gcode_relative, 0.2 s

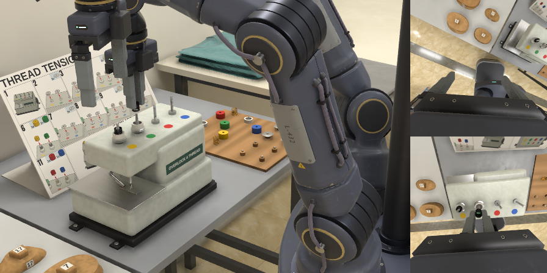R 514 -95 264, 0 0 -100, -35 -94 0, 16. L 424 223 430, 0 0 -100, 0 -100 0, 110. Base. Camera -12 1118 808, 27 -86 -43, -96 -28 -3

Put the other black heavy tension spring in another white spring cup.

T1 G91 G1 X0.0 Y0.0 Z0.0 A0.0 B0.0 C0.0 S9.5
